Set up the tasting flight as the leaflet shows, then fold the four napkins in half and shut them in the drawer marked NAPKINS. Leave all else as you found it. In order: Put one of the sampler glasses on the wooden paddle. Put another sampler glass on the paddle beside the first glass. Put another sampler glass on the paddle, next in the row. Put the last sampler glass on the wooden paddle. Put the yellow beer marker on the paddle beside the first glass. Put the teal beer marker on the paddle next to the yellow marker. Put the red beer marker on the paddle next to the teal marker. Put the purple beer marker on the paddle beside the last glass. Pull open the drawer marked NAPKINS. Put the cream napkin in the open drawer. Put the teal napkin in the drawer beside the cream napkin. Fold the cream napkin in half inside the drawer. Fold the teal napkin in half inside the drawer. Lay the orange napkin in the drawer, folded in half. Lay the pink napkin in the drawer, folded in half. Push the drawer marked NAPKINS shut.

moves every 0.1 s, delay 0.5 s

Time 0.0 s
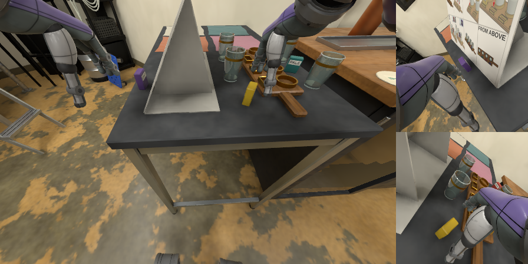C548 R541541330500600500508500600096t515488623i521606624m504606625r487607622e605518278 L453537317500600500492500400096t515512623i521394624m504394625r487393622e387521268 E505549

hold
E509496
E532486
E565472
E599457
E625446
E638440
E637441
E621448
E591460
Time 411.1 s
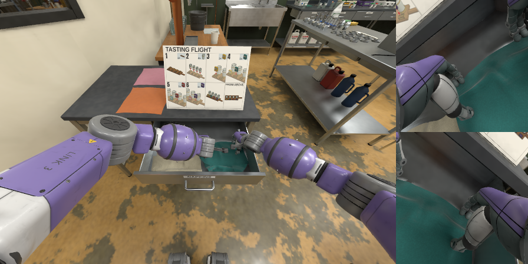C549 R554653355500600502498498600053t515512624i521580625m504580625r487581621e598580273 L512653349500600501505501400053t515489624i521421625m504420625r488419622e453565301 E500550

Rt501504500i500496500m500495500r500495500 Lt501495500i500504500m500505500r500505500
Rt500504500i500496500m500495500r500495500 Lt501495500i500504500m500505500r500505500
Rt500504500i500496500m500495500r500495500 Lt501495500i500504500m500505500r500505500
Rt500504500i500496500m500495500r500495500 Lt500495500i500504500m500505500r500505500
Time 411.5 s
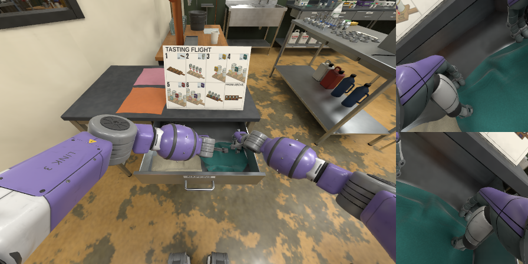C549 R554653355500600502498498600043t514516624i521574625m504573625r487574621e598580273 L512653349500600501505501400042t515485624i521427625m504427625r488426622e453565302 E500550

Rt500504500i500496500m500495500r500495500 Lt500495500i500504500m500505500r500505500
Rt500504500i500496500m500495500r500495500 Lt500495500i500504500m500505500r500505500
Rt500504500i500496500m500495500r500495500 Lt500494500i500504500m500505500r500505500
Rt500504500i500496500m500495500r500495500 Lt500494500i500504500m500505500r500506500
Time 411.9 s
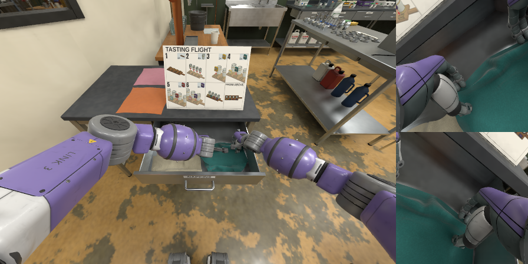C549 R554653355500600502498498600034t515519624i521569625m504567625r487568621e598580273 L512653349500600501505501400033t515481624i521432625m504433625r488432622e453565302 E500550

Rt500504500i500496500m500495500r500495500 Lt500494500i500504500m500505500r500506500
Rt500504500i500496500m500495500r500495500 Lt500493500i500504500m500505500r500506500
Rt500504500i500496500m500495500r500495500 Lt500493500i500505500m500505500r500506500
Rt500504500i500496500m500495500r500495500 Lt500493500i500505500m500505500r500506500
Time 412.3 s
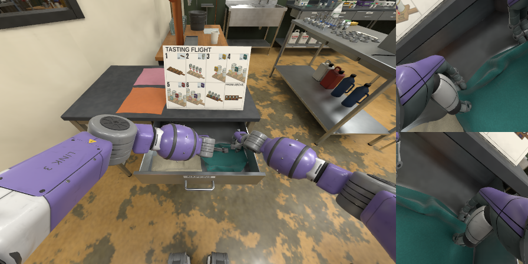C549 R554653355500600502498498600025t515523624i521564625m504561625r487562621e598580273 L512653349500600501505501400023t515477625i521437625m504439625r488439622e453565302 E500550

Rt500505500i500496500m500495500r500495500 Lt500492499i500505500m500505500r500506500
Rt500505500i500496500m500495500r500495500 Lt501492499i500505500m500505500
Rt500505500i500496500m500495500r500495500 Lt501492500i500505500m500505500
Rt500505500i500495500 Lt500494500i500505499
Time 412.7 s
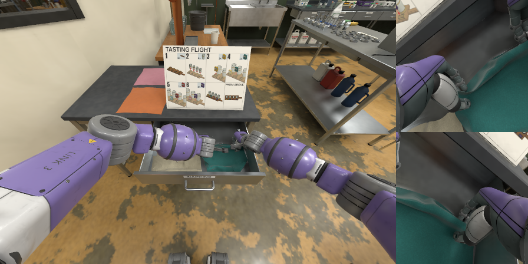C549 R554653355500600502498498600015t515527624i521559625m504555625r487555622e598580273 L513653349500600501505501400012t515471625i521442625m504445625r488446622e453565302 E500550

Rt500506500i500495500 Lt500493500i500506499
Rt500507500i500495500 Lt500493499i500504499m500502499
Rt500504499i500497499 Lt501489497i499506498m500503498
Rt501509497i499496498m501497498 Lt501484495i499509497m500505498
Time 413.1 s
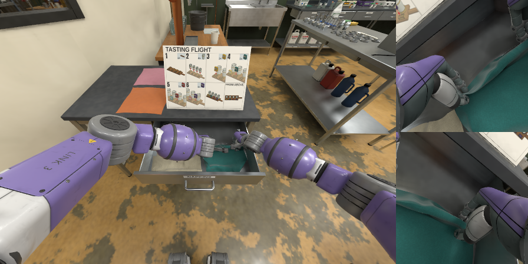C549 R554653355500600502498498600006t515531624i521555625m504550625r487550622e598580273 L512653350500600501505501400000t515464625i521447626m504450625r488452622e453565301 E500550

Rt501513496i499495498m501496498 Lm501505497
Rt501514496i499495498m501495498
Rm500496498
Rt501514496
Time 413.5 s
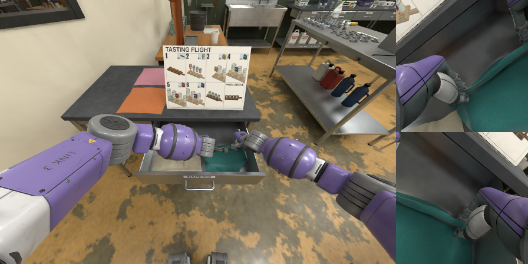C549 R554653355500600502498498600002t515533625i521551626m504548626r487547622e598580273 L512653350500600501505501400000t515463626i521449626m504452626r488452622e453565302 E500550

hold
hold
hold
hold
hold
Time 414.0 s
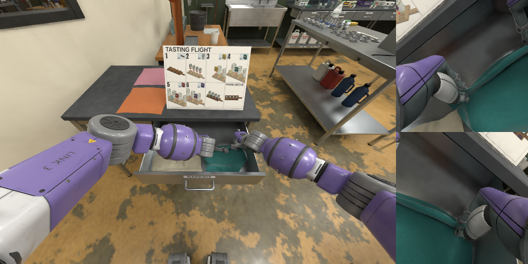C549 R554653355500600502498498600000t515534625i520547625m504547626r487547622e598580273 L512653350500600501505501400000t515462626i522449626m504452626r488452622e453565302 E500550

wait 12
R501501499 L500501500
R501498499 L500499500e500496502
R501495499 L500495500t501485495
R501492499 L500492500
R500489498e506492501 L500489499
R500487497 L500487498
R500481495 L501482498500501500500
R500478492499501500500 L501478497
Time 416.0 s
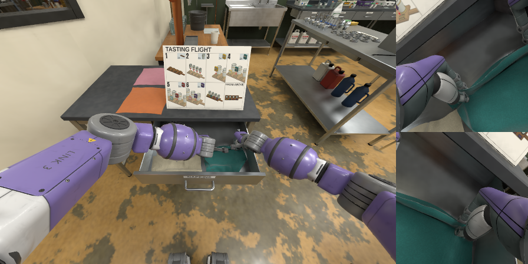C549 R555652354500600502499498600000t515535625i520548625m504547625r487547622e599579272 L512652349500600501505501400000t515462626i522449626m504452626r488452622e453564302 E500550

R501474491 L501473496499502500500e492482506
R500473491 L502472496499502500500e492480506
R501473491499500500500 L501472496499502500500e492481505
R501473491 L501472496499502500500e492483504
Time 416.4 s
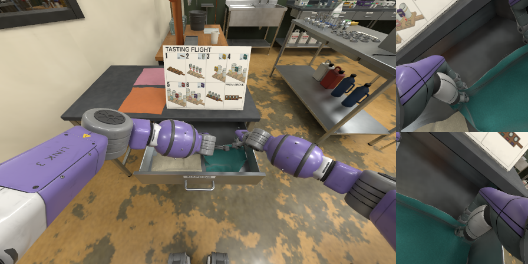C549 R555647354500600502499498600000t515535625i521548625m504547625r487547622e601577272 L512647349500600502505502400000t515462626i522449626m504452626r488452622e452562303 E500550

R500471492499501500500 L501471497499502500500e493482504
R500473494 L502473497e494483503
R500472497499500500500 L501472500e495483503
R501471499 L501471501e496482503
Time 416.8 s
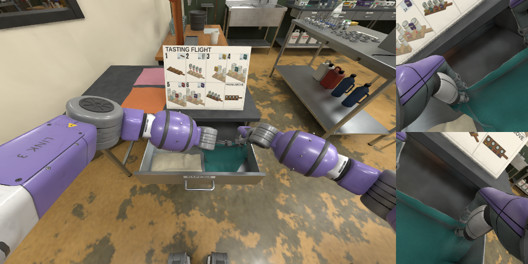C549 R555636350500600502499498600000t515535625i520548625m504547625r487547622e605573270 L513636347500600501502501400000t515462626i522449626m504452626r488453622e448555305 E500550

R500472500 L501472501e496483502
R501471501 L501471502e496483501
R500471500 L500472502e496483501
R500473500 L500473501e497483501
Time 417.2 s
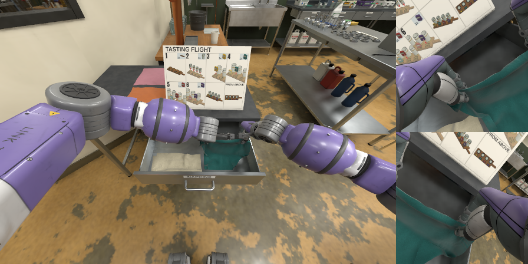C549 R555623347500600501500499600000t515535625i520548625m504547625r487547622e610567270 L514623346500600500500500400000t515462626i522449626m504452626r488453622e445546307 E500550

R500477500 L501477501
R501482500 L501482501
R500492500 L500492500
R500497500
